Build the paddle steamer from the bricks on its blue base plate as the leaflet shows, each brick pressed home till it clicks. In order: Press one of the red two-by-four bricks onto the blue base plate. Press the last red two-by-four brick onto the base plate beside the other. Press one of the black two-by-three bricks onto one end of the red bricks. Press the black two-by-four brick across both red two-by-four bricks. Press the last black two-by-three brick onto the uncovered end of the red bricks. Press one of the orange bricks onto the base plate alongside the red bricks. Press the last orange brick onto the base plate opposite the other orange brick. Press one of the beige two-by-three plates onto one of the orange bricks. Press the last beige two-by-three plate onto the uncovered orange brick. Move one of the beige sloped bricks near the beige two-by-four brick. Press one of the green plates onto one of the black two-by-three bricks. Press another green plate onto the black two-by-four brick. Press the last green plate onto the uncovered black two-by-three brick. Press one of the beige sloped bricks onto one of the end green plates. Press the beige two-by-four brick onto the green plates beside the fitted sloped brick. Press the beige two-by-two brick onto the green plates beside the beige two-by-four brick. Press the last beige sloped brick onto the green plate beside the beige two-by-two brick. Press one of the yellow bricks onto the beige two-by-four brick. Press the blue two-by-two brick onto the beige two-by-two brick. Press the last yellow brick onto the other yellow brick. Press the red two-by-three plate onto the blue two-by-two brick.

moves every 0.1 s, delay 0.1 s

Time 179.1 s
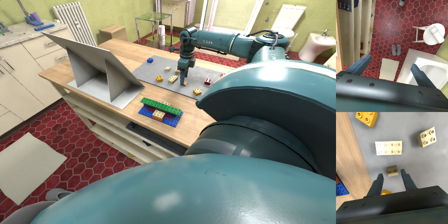C549 R524603400499600500541501591048e574542345 L353539285500600500454500411110e396508228 E452549

hold
hold
R501507500500501500500
R502513501
R501515501500501500500
R500512500
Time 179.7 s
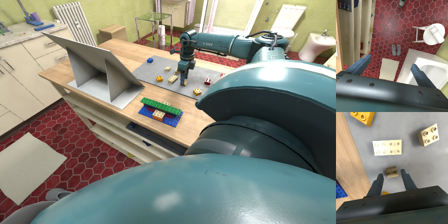C549 R525607401499600500542501591048e574542345 L353539285500600500454500411110e396508228 E452549

R500509499
R500506500
hold
hold
R500500500500500500460
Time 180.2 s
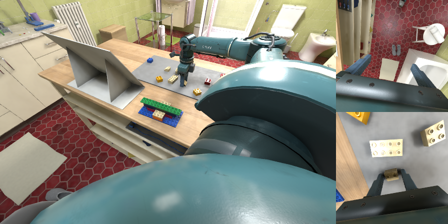C549 R525610401499600500542501591048e573543345 L353539285500600500454500411110e396508228 E452549

R500500500500500500460
R500500500500500500460
R500500500500500500463
hold
hold
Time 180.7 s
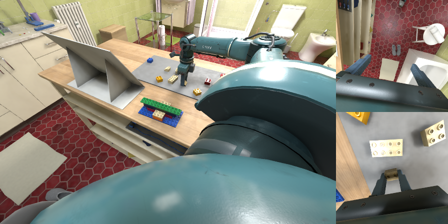C549 R525610401499600500542501591031e573543345 L353539285500600500454500411110e396508228 E452549

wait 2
R500492500
R499482499
R498468495
R496460488
R491463473500501500500
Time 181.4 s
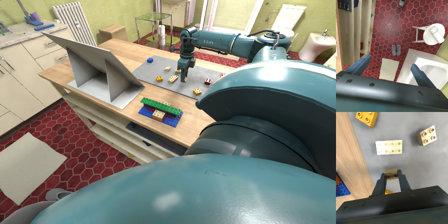C549 R524601399499600500542500591031e575542344 L353539285500600500454500411110e396508228 E452549

R487473459
R484485450
R483494446
R483499445499501500500
R483501445
